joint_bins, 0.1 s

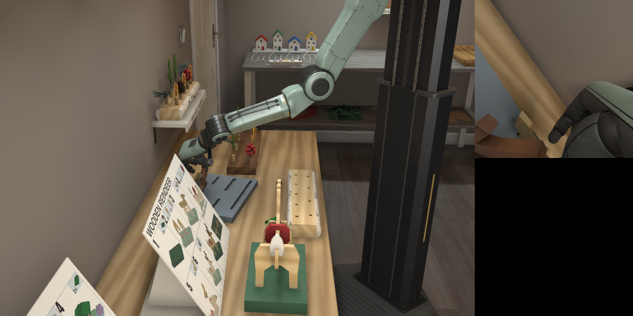R joints 23 23 51 -48 -59 38, 553 -359 60, -39 -31 -87, 63 -78 0, 11, tips 19 35 149, 21 78 150, 8 52 90, -13 48 79. Torso joints 822. Base. Camera 1293 1110 834, -48 -78 -41, -85 53 -2

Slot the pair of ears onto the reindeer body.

128 129 124 127 130 130 25 128 128 128 128 128 128 128 128 128 128 128 128 128 128 128 128
